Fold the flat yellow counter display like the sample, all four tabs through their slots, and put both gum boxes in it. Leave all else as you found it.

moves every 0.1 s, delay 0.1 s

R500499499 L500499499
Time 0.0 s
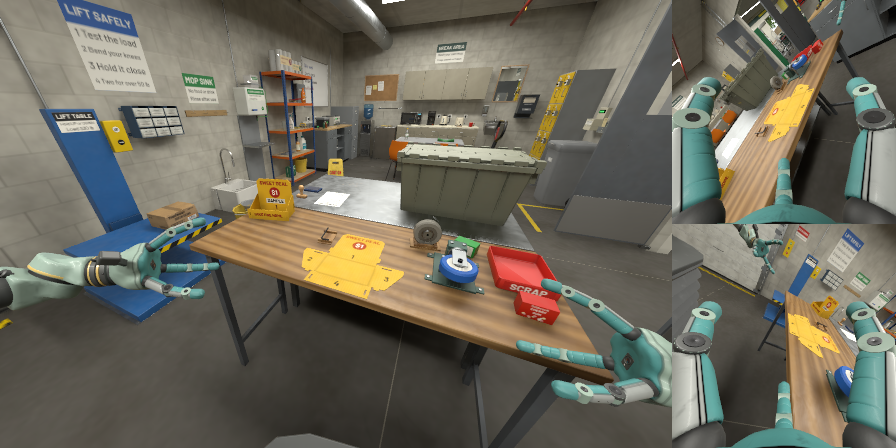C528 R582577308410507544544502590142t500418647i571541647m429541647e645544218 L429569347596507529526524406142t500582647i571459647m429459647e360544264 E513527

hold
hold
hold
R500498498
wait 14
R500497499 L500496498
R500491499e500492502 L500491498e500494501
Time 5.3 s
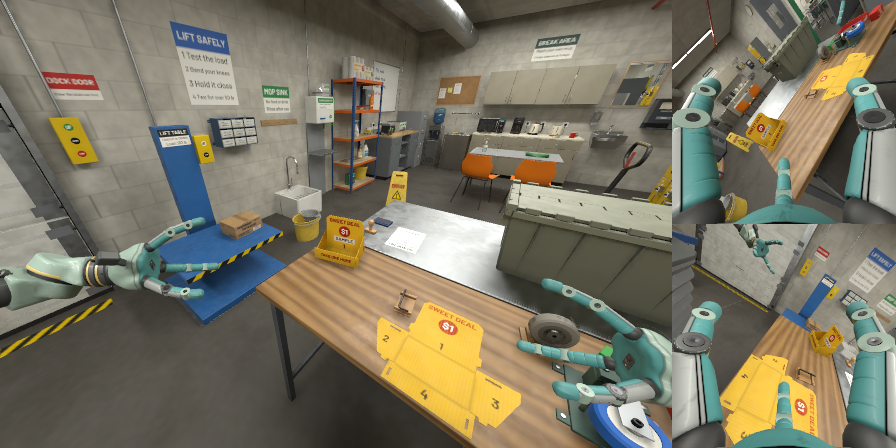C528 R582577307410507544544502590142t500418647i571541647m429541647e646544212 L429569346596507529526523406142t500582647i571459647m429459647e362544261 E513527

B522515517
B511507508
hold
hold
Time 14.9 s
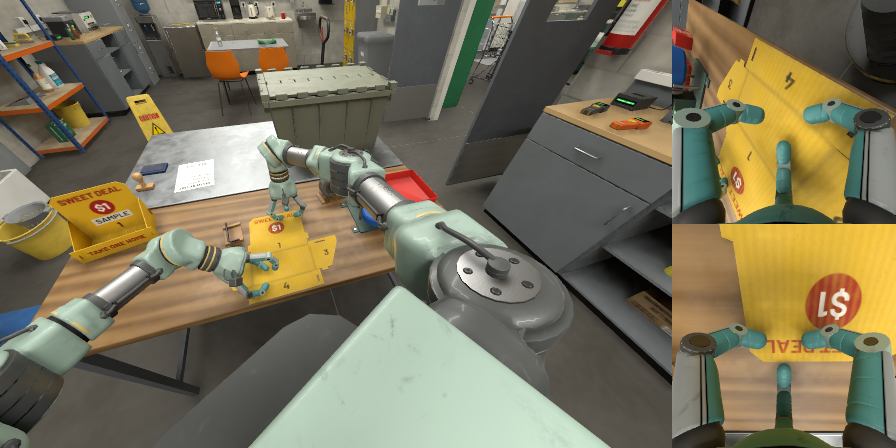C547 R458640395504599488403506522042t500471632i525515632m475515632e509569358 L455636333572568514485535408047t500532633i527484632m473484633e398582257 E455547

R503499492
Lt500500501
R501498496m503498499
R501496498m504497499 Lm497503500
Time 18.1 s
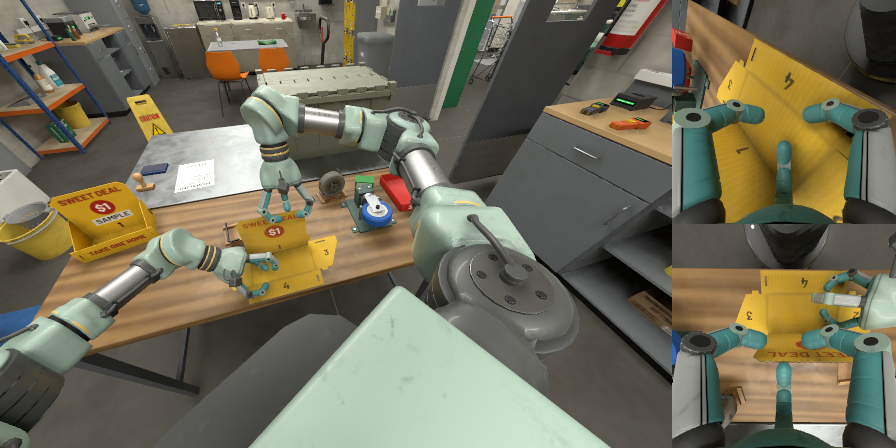C547 R471598352507597476403512521039t500471632i525515632m479512629e536553364 L455636333572568514484535408047t500531634i527484632m473484633e398581258 E455547

R500533501502500500500m489508508
R500541501504500501500m485510511 Lm497503500
R499537501505500502500 Lt500501501
R500533501506500502500m498501500
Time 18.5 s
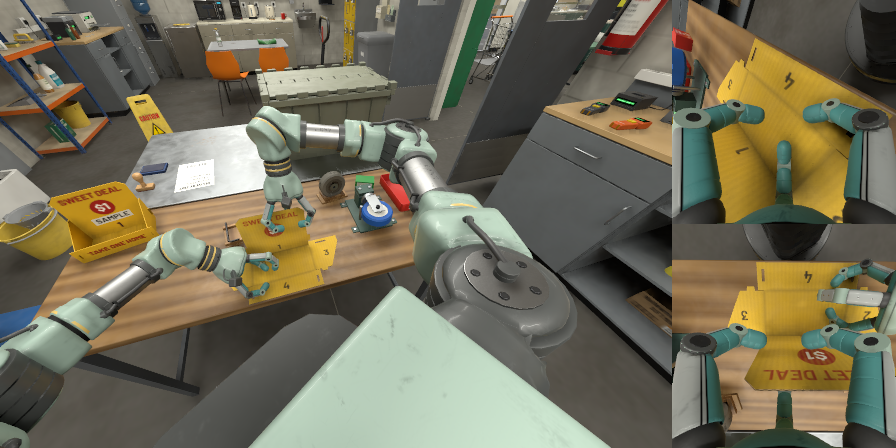C547 R471610352506598480403510521048t500471632i525515632m468520636e537560363 L455636333572568514484535408047t500531634i527484632m473485632e398581257 E455547

R500528501m502499499
R500523501m504497498
R499519500m505496498
R499516500m505496498
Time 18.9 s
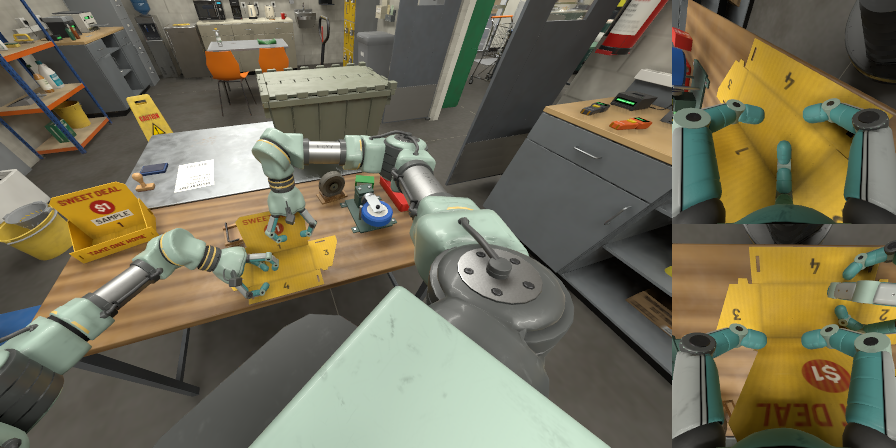C547 R471618353505598483403509522047t500471632i525515632m469519635e538564363 L455636333572568514484535408047t500531634i527484632m473485632e398581257 E455547

R499512500501500500500m505497498
R500512501501500500500m505497498
R500512501502500500500
R500512502502499500500m504498498
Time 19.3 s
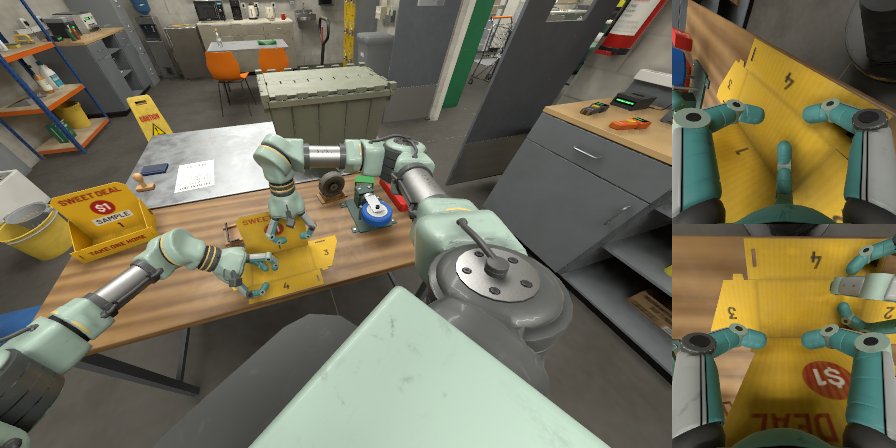C547 R470620354504599486403507522044t500471632i525515632m473515634e537565363 L455636333572568514484535408047t500531634i527484632m473485632e397582258 E455547

Rm504498498 Lm497502500
R501511500500500499500
hold
R502511498 Lm497502501
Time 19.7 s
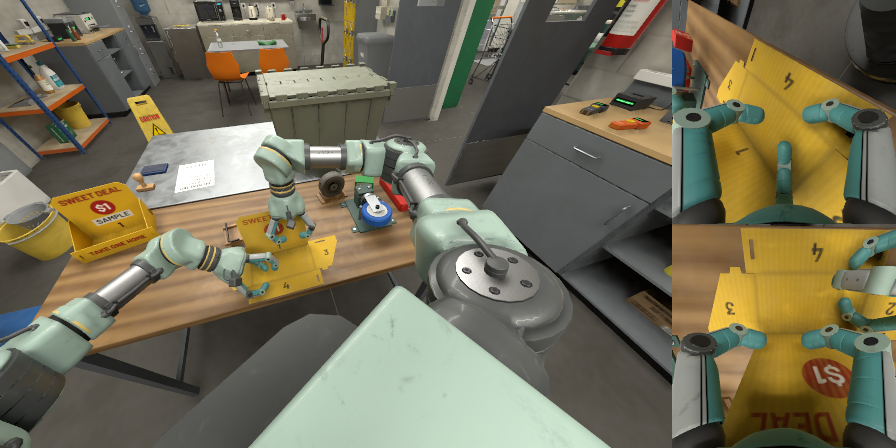C547 R469621355502599489403504522042t500471632i525515632m476514632e538566363 L455636333572568514484535408047t500531634i527484632m473485632e398582258 E455547

Rm501500500 Lt500502501
hold
Rt500497501i503501501m497502501 L501508499
R502511498498499498500m496502501 L500506499
R502511497499499498500 L496501498
Ri501501500 L491495497
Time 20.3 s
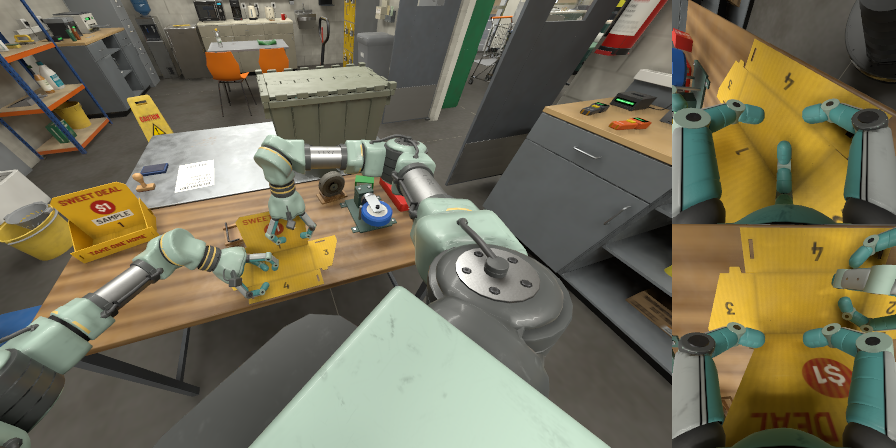C547 R469621355502599490403504523047t500468633i528515633m473515633e538566363 L455636333572568514484536408047t500531634i527484632m472485633e398582258 E455547

R502511496500500499500 L484485494503501500500
R502511495500500499500 L479472490504503502500
L478458486506506505500t500500499m501499500
L480449482508509508500t500499498m502498500
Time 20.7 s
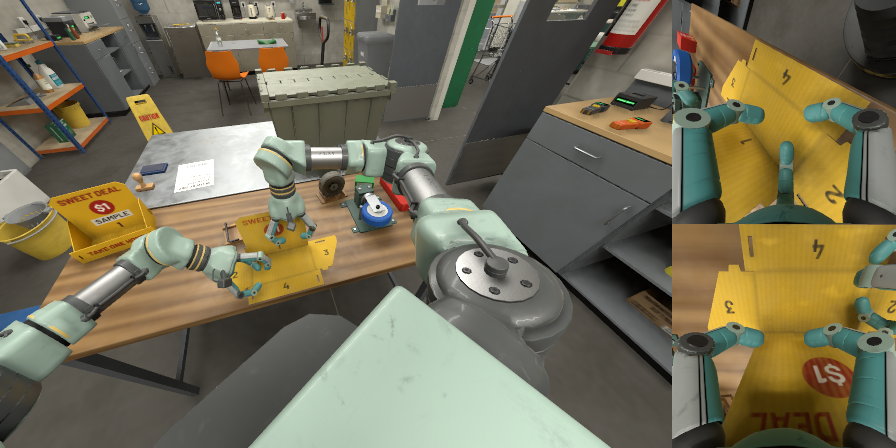C547 R470621355501600492403503523048t500468633i528516633m472516633e539565362 L449629330571569515481539410049t500532635i527484632m470486633e392577254 E455547

R502511496499499499500 L483442479509512510500t500499498
L487438477510514512500m502499499
L490435476510516513500
R502511498498500498500 L491434476511517514500e486448490
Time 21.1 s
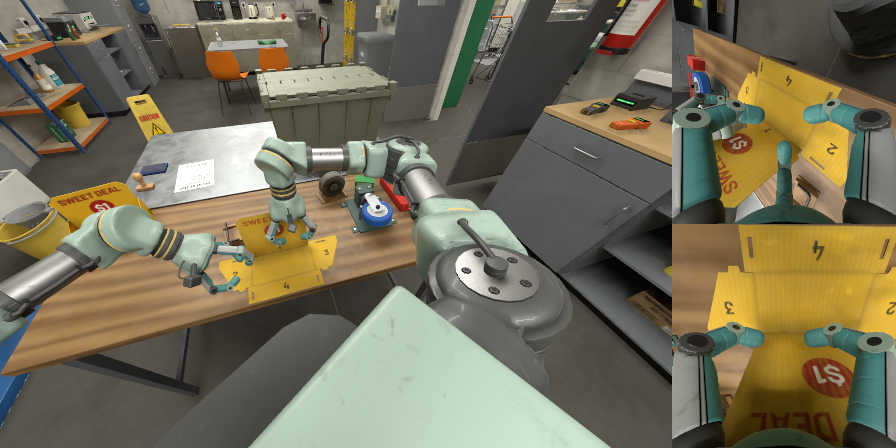C547 R470621354501600493403502522048t500468633i528516633m472516633e539566363 L444612324565575513466544417047t500531633i527484632m472485633e386566250 E455547

L491435476510518513500
L488437477509519513500
L485442479508519513500
L481449483508519513500
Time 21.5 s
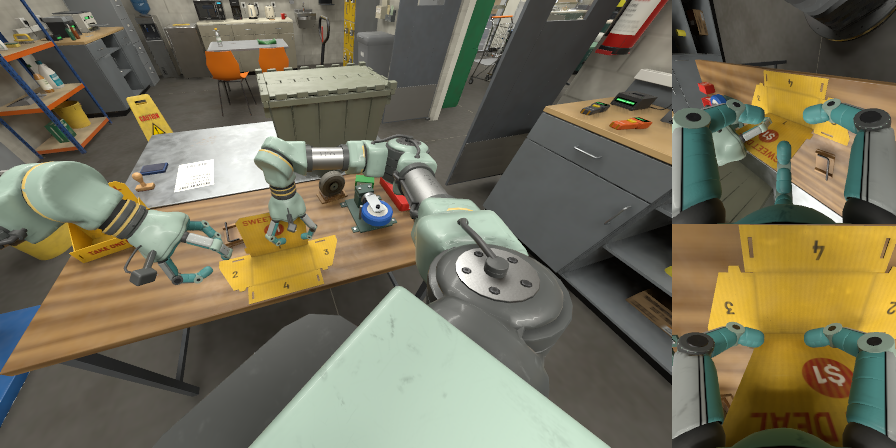C547 R470620354501600493403503523048t500468633i528516633m472516633e539565363 L441591316555583510443546432047t500531633i527484632m473484632e381548246 E455547

L479463488508519513500
L476480494507520513500
L475500502506520513500
L478520509505520512500
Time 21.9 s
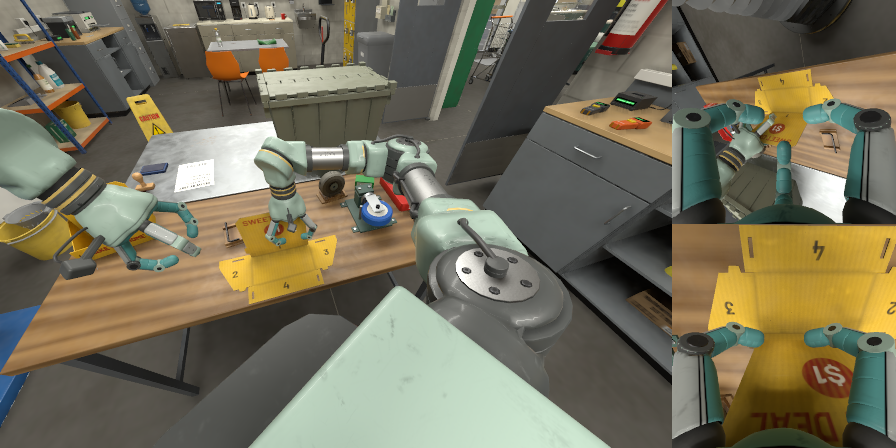C547 R470620355501600493403503523048t500468633i528516633m472516633e539565363 L433580312544590507423541451047t500531633i527484632m473484632e381533243 E455547

L483537516505520512500
L489550520504521512500
L493557523504521513500
L497562524503522512500
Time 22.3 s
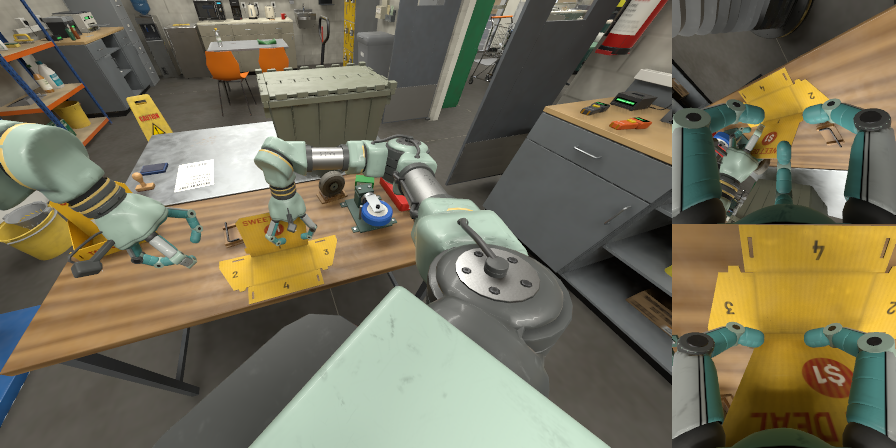C547 R470620355501600493403503523048t500468633i528516633m472516633e539565363 L427592317532595503409532473047t500531633i527484632m473484632e384534248 E455547

L499563524503521512500
L499563524503521511500
L499561521502519510500
L499557518501516509500
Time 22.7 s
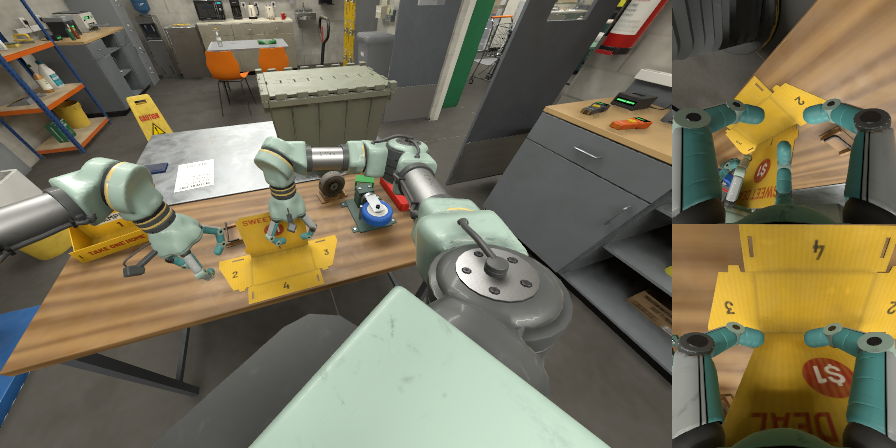C547 R470620354501600493403503523048t500468633i528516633m472516633e539565362 L426613325520598500402520498047t500531633i527484632m473484632e391542258 E455547

L499550513501512507500
L500541509501508505500
L500531505
L500521502
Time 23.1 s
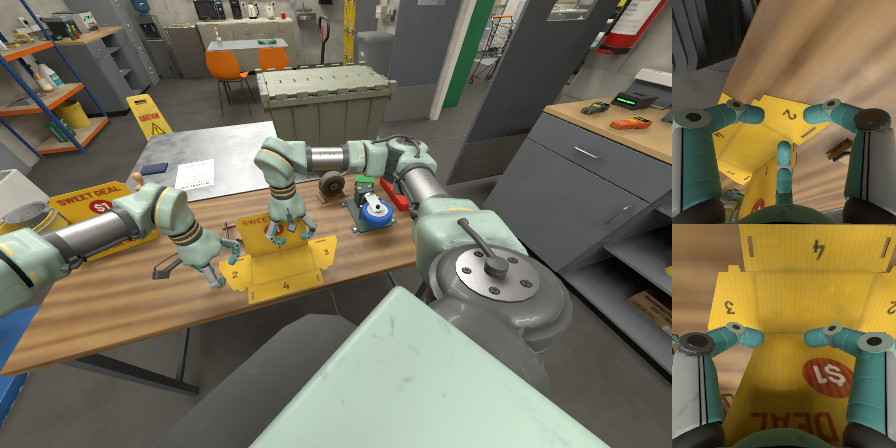C547 R470620354501600493403503523048t500468633i528516633m472516633e539565362 L426630330513599498402513512047t500531633i527484632m473484632e398551266 E455547

L499512500
L500505499
hold
hold
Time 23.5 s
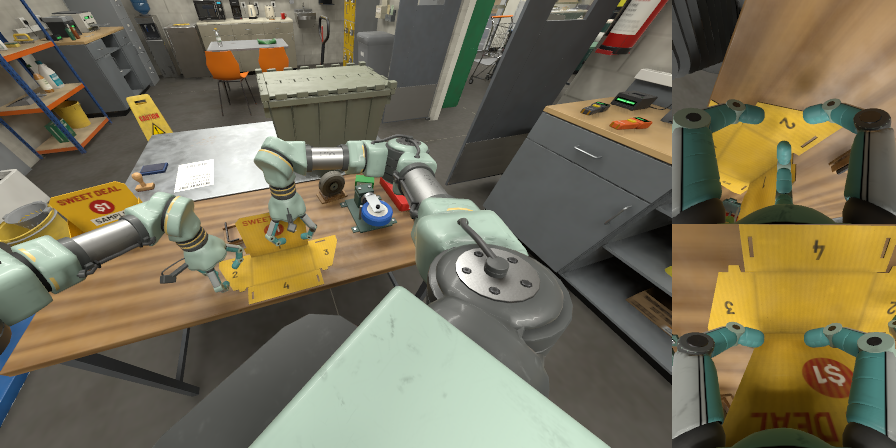C547 R470620354501600493403503523048t500468633i528516633m472516633e539565363 L426634330512599499402512512047t500531633i527484632m473484632e399555267 E455547

hold
hold
hold
L500498499
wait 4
L500504499i498501499m502501499
L501509498t500495498i492505496m508505496
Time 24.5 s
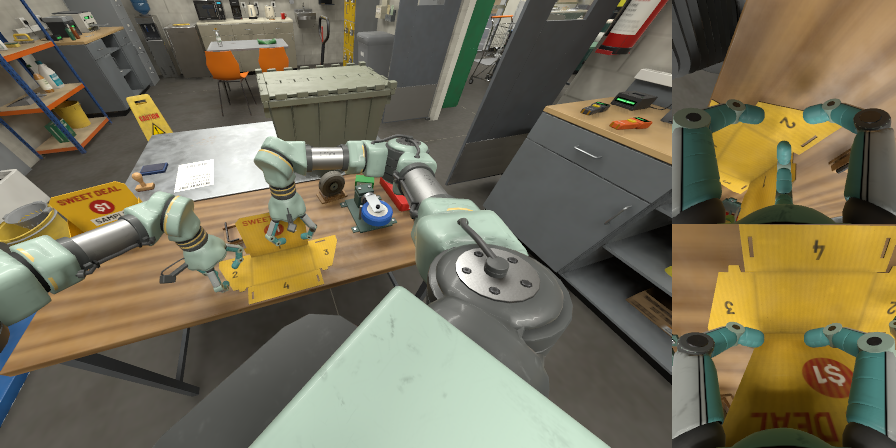C547 R470620354501600493403503523048t500468633i528516633m472516633e539565362 L426634330512599499402512512047t500531633i527484632m473484632e399555266 E455547

L501514498t500499500i497501499m503501499
L501514498t500494497i491505496m509505496
L500511499t500501501i503498503m497498503
L500507500
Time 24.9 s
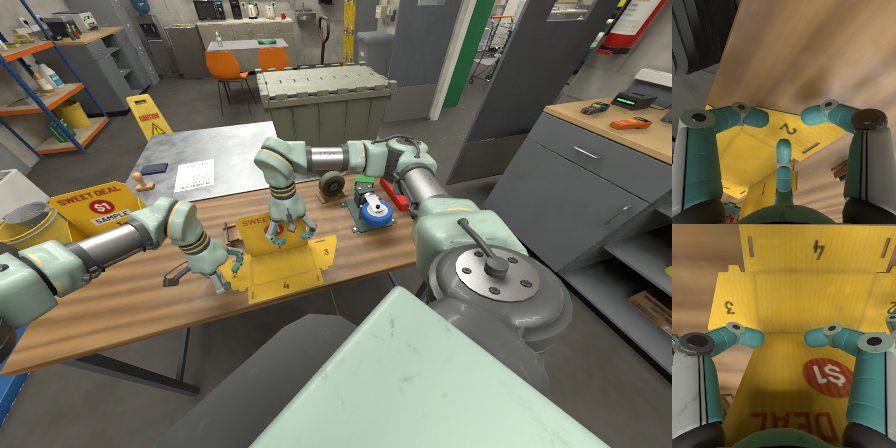C547 R470620354501600493403503523048t500468633i528516633m472516633e539565363 L426637330512599499402512512036t500528632i522487630m478487630e399557266 E455547

L502503502i505497503
L504500503
L506499505
L506499505
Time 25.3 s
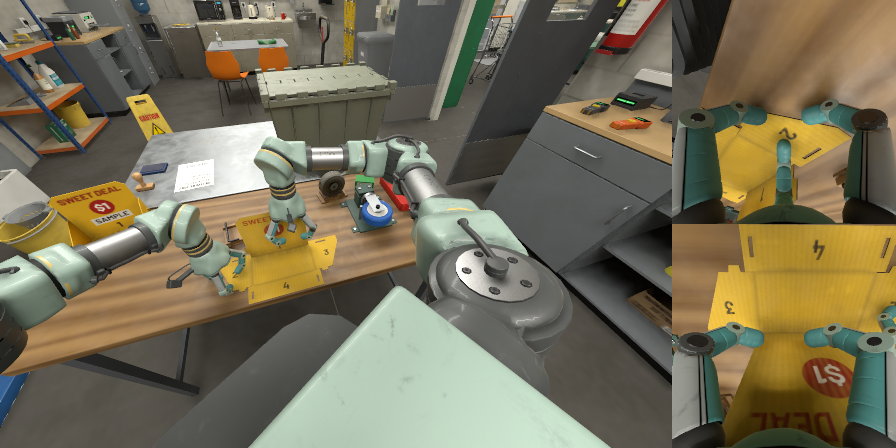C547 R470620354501600493403503523048t500468633i528516633m472516633e539565363 L427639330512599499402512512042t500529633i525485633m475485633e400559267 E455547

L505499504
L504499503
L503498503
L503496502t500497499
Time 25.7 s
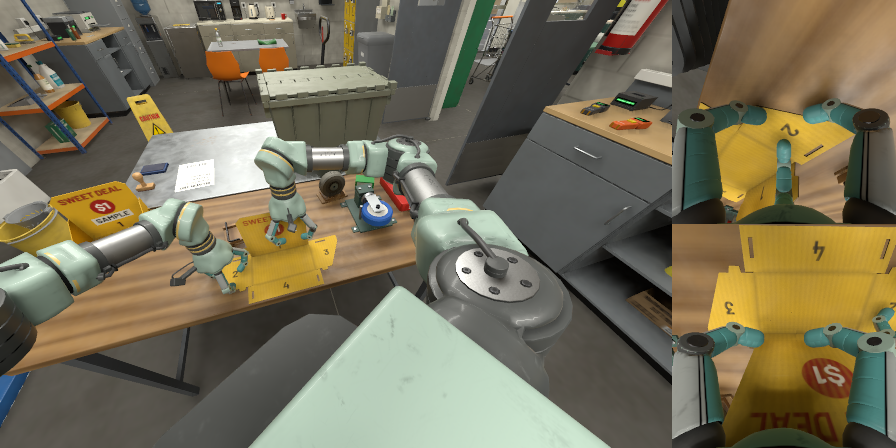C547 R470620355501600493403503523048t500468633i528516633m472516633e539566363 L428639332512599499401512512044t500531633i525485633m475485633e402559269 E455547

L502493502502501497500
L502490501505500495500t500496499
L502487501508500492500t500495498
L503485500511500489500
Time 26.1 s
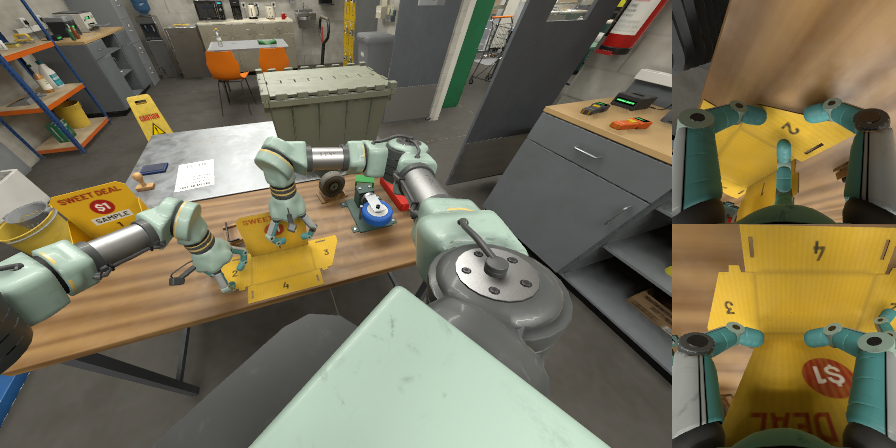C547 R470620355501600493403502523048t500468633i528516633m472516633e539565363 L428638332514599500402514512044t500532634i525485633m475485633e401558267 E455547

L504484500512500487500t500495498
L505483500513500485500t500494498
L506483501513500485500
L507483501514500485500
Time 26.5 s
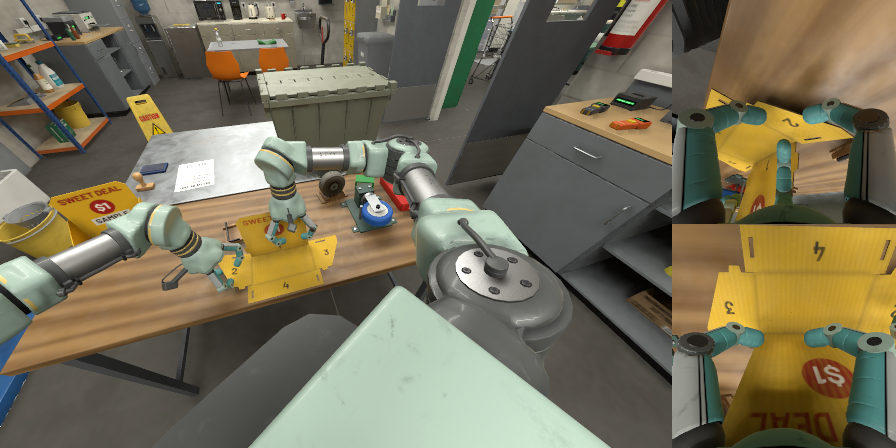C547 R470620355501600493403502523048t500468633i528516633m472516633e539566363 L428632332528595514404526513043t500530632i525485633m475485633e391561257 E455547

L506484501514500485500t500499500
L505485499514499485500t500503501
L505485500514499485500
L507487500513499486500
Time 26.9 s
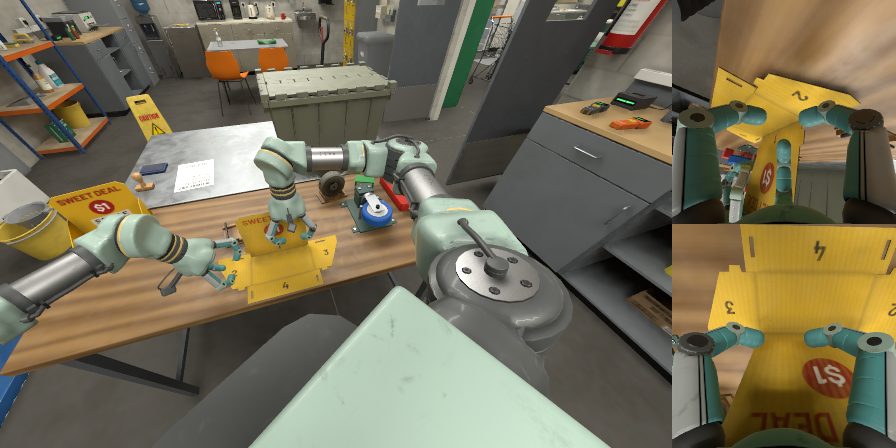C547 R470620354501600493403503523048t500468633i528516633m472516633e539565363 L431628333542587527409538518041t500527632i525485633m475485633e386565250 E455547

L509491502509500490500
L511495503
L514497505
L517497505
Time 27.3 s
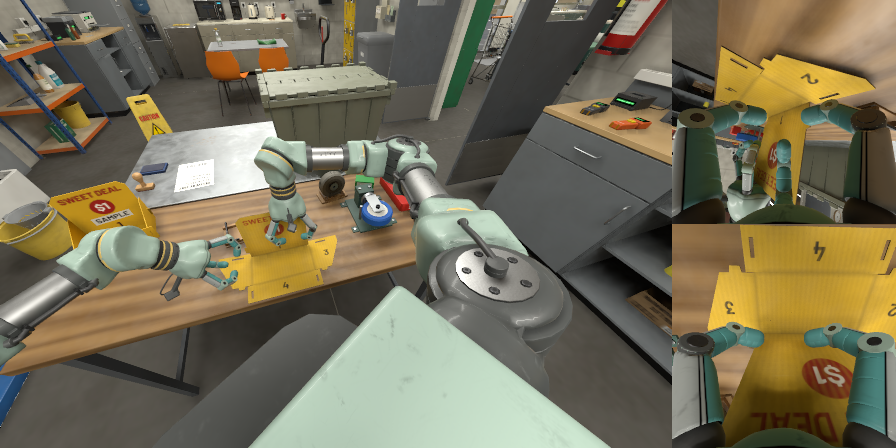C547 R470620355501600493403503523048t500468633i528516633m472516633e539565363 L434624334552577537415547522042t500529632i525485633m475485633e383571245 E455547

L517497505
L517496505
L515495505
L515495504
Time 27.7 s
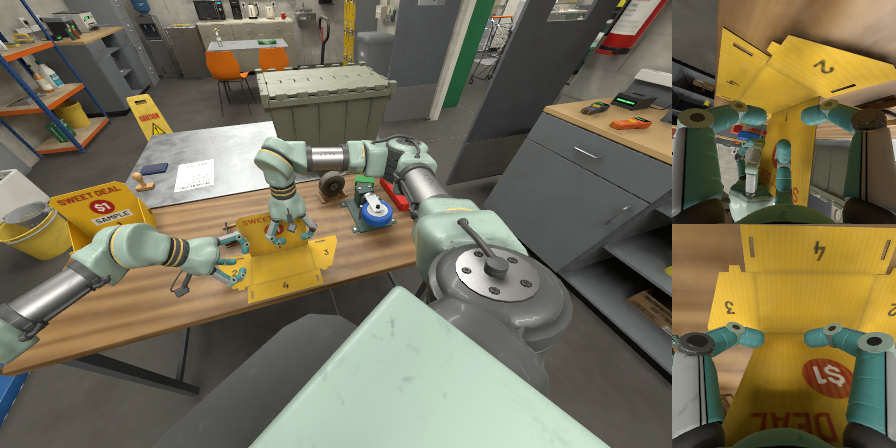C547 R470620354501600493403503523048t500468633i528516633m472516633e539565363 L439623335552577537415547522042t500529632i525485633m475485633e385571248 E455547

L513495504
L511497503
L510498503
L511498503
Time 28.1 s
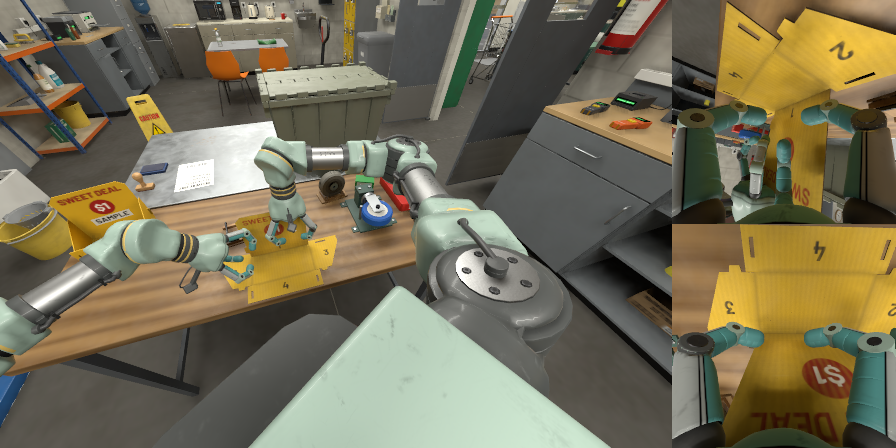C547 R470620354501600493403503523048t500468633i528516633m472516633e539565363 L444622337552577537415547522042t500529632i525485633m475485633e387571250 E455547

L509498502
hold
hold
hold
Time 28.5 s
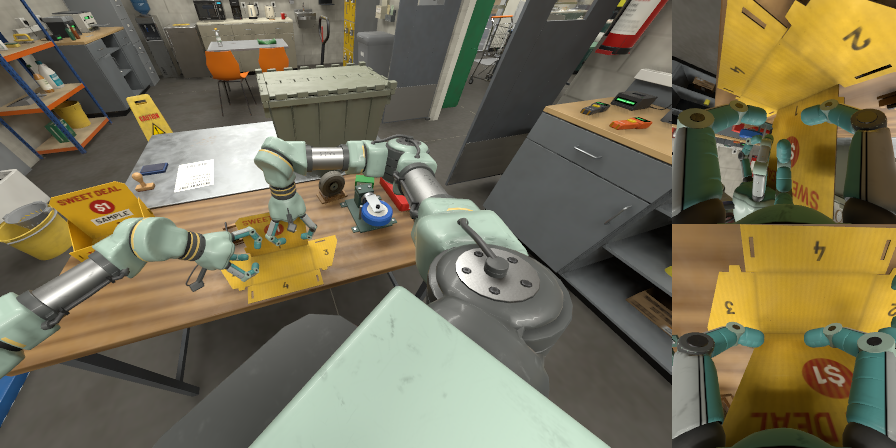C547 R470620354501600493403503523048t500468633i528516633m472516633e539565363 L447622338552577537415547522042t500529632i525485633m475485633e388571252 E455547

L497498498
L495497496
L492495490499500502500
L490494482497500503500
L489495470494500507500
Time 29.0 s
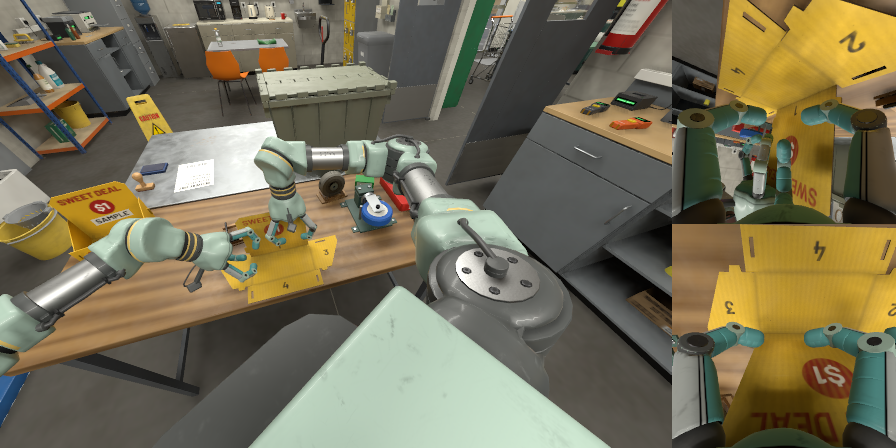C547 R470620354501600493403503523048t500468633i528516633m472516633e539565363 L445621336552577537414547522042t500529632i525485633m475485633e386569250 E455547

L488498460491500509500
L486503454488501513500
L482507456486502515500
L477510469484502517500
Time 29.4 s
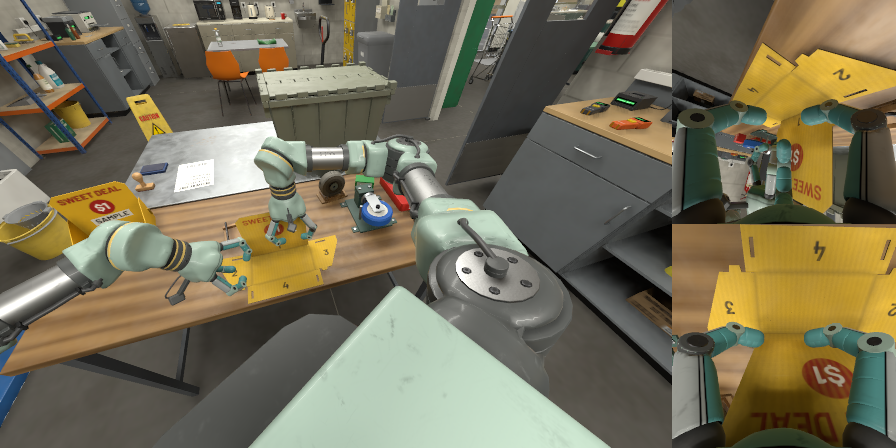C547 R470620354501600493403503523048t500468633i528516633m472516633e539565363 L441620325544584530410540519042t500529632i525485633m475485633e382564246 E455547

L474511487484502517500
L473510511484502517500
L474509528485502516500
L479511536487501514500
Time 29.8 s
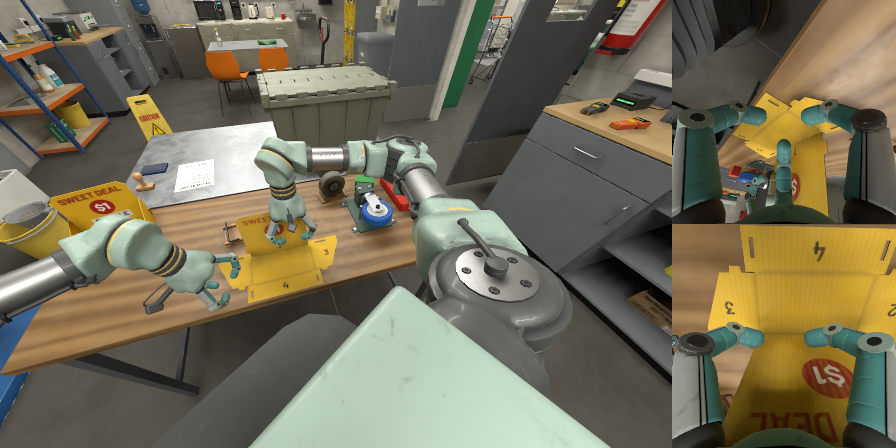C547 R470620355501600493403503523048t500468633i528516633m472516633e539566363 L432624318527595513404525515042t500529632i525485633m475485633e383555250 E455547

L485513535489501511500
L491517525493500508500
L495518516496500505500
L498516506
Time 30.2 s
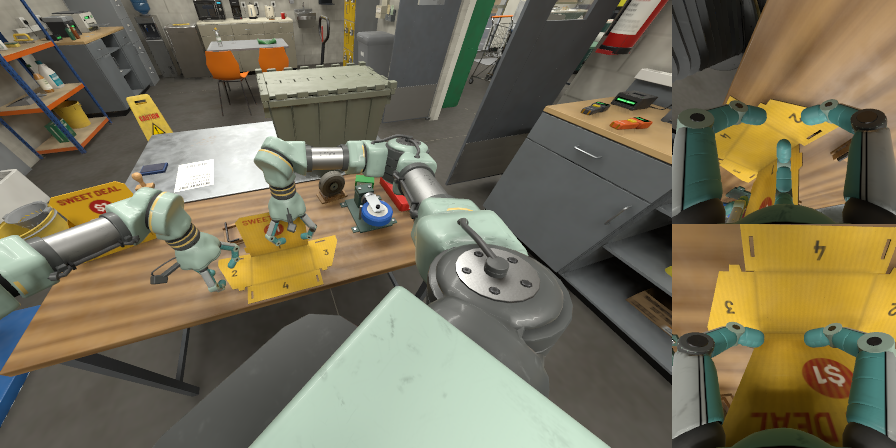C547 R470620354501600493403503523048t500468633i528516633m472516633e539565362 L426629329514599499402514514042t500529632i525485633m475485633e396552264 E455547

L499512502
hold
hold
hold
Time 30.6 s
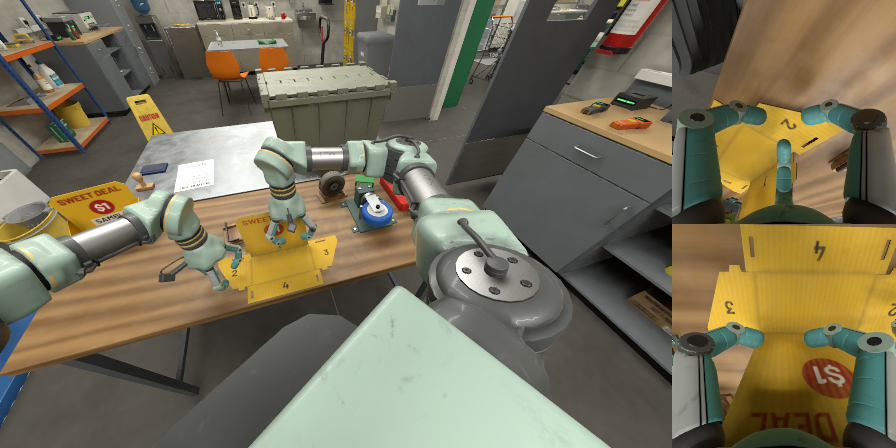C547 R470620354501600493403503523048t500468633i528516633m472516633e539565362 L425634330512599498402512513042t500529632i525485633m475485633e399555267 E455547

hold
L500505500
L500510500
L500514500
L500513499
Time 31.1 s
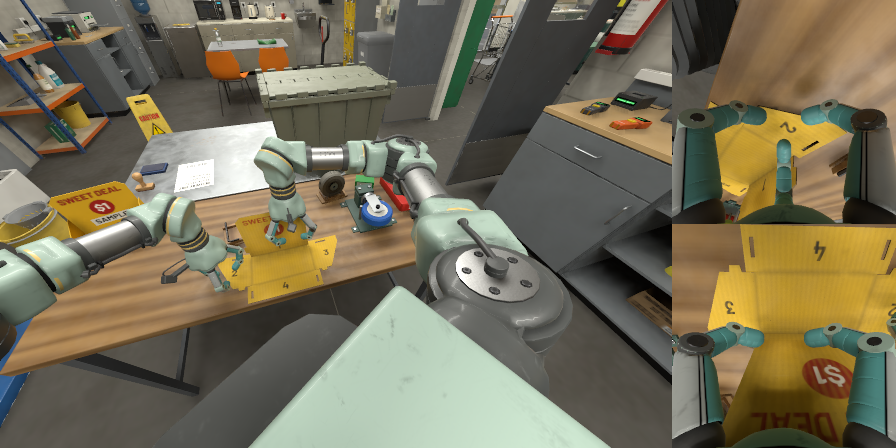C547 R470620354501600493403503523048t500468633i528516633m472516633e539565363 L426636331512599498402512513042t500529632i525485633m475485633e400557267 E455547

L500511499
L500508500
L502504502
L504501504
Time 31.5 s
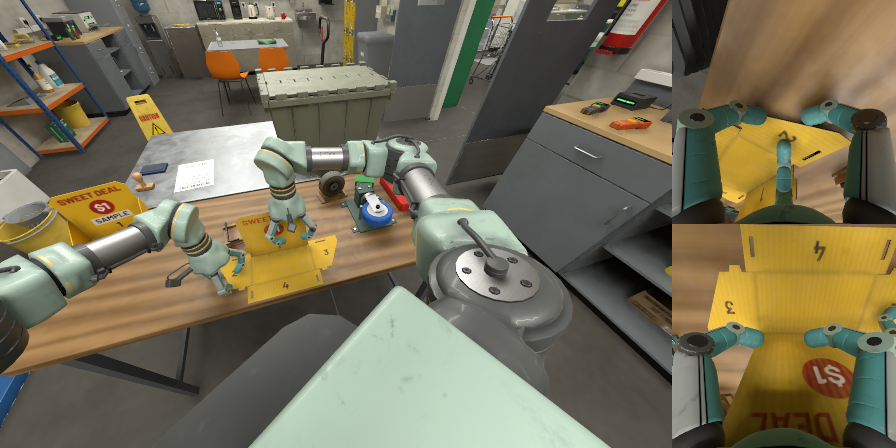C547 R470620354501600493403503523048t500468633i528516633m472516633e539565363 L426640331512599498402512513042t500529632i525485633m475485633e401559267 E455547

L507500505
L508500506
L506500505
L505499504
